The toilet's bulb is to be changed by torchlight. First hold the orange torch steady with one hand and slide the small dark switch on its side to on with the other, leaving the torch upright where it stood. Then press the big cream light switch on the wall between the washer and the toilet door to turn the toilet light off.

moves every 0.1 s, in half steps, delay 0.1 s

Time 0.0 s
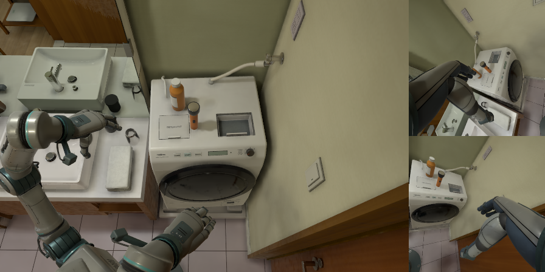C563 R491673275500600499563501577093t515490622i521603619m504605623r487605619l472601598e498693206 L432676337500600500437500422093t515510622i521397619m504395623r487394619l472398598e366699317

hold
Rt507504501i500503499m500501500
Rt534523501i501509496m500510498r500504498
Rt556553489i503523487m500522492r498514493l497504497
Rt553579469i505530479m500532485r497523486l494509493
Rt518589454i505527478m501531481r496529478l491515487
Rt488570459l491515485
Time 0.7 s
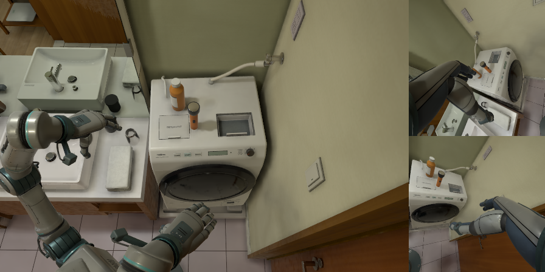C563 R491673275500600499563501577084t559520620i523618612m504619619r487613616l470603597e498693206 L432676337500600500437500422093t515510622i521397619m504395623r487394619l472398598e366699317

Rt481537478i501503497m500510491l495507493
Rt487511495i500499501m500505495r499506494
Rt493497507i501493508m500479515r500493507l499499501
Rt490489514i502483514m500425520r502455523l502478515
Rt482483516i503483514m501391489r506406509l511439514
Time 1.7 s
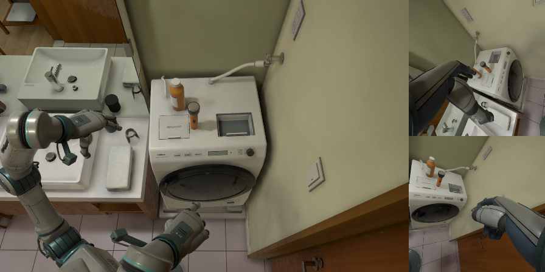C563 R491673275500600499563501577000t534580594i529612615m505530581r491528577l479531574e498693206 L432676337500600500437500422093t515510622i521397619m504395623r487394619l472398598e366699317

R501512514504502504500t499497502 L507508513500504500500t500495501i500502501r500503500l500502501
R501530534509504509500t499498500r500500495l502499495 L518522529500510498500t500482503i500508503m500505501
R504548558513506513500r500500498 L530536550498514498500t500492501i500503501m500502500
R506562577517506517500 L539544567496516496500t501482501i500508502m500506501
R506568581519508519500e562548531 L543548571496518494500t500509498i500497499m500500499
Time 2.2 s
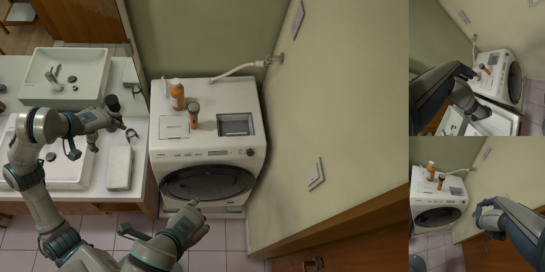C563 R491678280495600504565500576000t533578595i529611616m505529574r492526569l481529565e504696208 L434679340501600500433501425086t515501624i521401621m504398623r488397619l472400599e368703322

R502570578521508520500e558552531 L541550569496518494500t500510498
R500570576523508520500e550550526 L537550565498514494500
R500568576521508520500e544548521 L537550563499512492500m500499500
R502568576521508520500e539546521 L537550565497512490500
R502570578521508520500e535548521 L539552567497510490500
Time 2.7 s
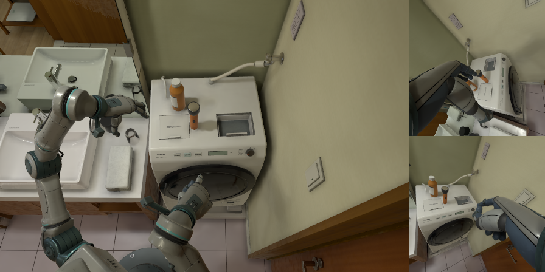C563 R491698305477594525571499570000t532578594i529611616m505529574r492526568l481528565e518709216 L447693361507600497422503437092t515506622i521399620m504398623r487397619l472400599e373714335

R502570580521508520500e530548522 L539554569497508490500
R502570578521508518500e526546522 L537552565495506488500
R502570576521508518500e522546522 L535552565495506488500
R502570578521508520500e520546524 L537552565497504488500
R502572578521508520500e516544527 L537554565495502486500
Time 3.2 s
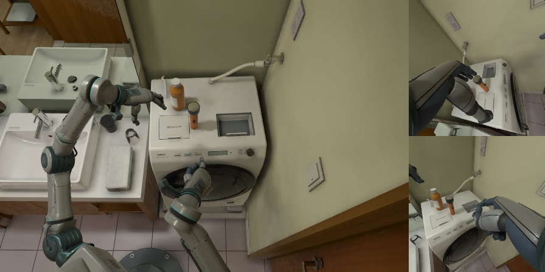C563 R491718327464582544576499565000t532578594i529611616m505529574r492526568l481528564e526722222 L458708379516598491418509443093t515507622i521399620m504398623r487397619l472400599e378726342

R502572578521508520500e514546529 L537556565495500484500
R502572580521508520500e510546533 L537556565495498484500
R502572580521510520500e507548537 L537554563493498483500
R502574580521510520500 L537556563493496483500
R502574580521508520500 L535558563493494481500
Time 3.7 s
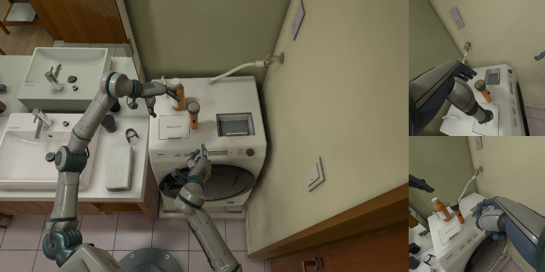C563 R491736349454565561581502559000t532578594i529611616m505529574r492526568l481528564e530735231 L468723397530594486420517443093t515507622i521399620m504398623r487397619l472400599e384736346

R502574580521510520500 L535558565491492481500
R502574580521510520500e490560549 L535556563491490481500
R500568574519508517500 L532554559491490481500
R503560562517508515500 L528548550493490483500
R502546548513506511500 L521536536495492488500
